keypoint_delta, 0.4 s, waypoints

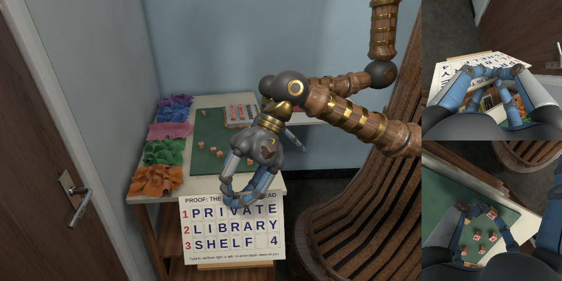R 182 661 890, 0 100 0, -29 0 -96, 28, tips 0 -24 179, 146 0 158, 0 23 179, -146 0 158. L 11 457 432, -50 76 -41, -61 -65 -46, 4, tips 0 12 175, 11 0 175, 0 -12 176, -11 -1 176. Base. Camera 1484, -5 55 83, 100 8 0

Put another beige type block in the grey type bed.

R500500500498501493502501507t500505500i500500500m500495500r500500501 L500500501503502501498496496t495479484i465481469m517538466r533515472 B500500500
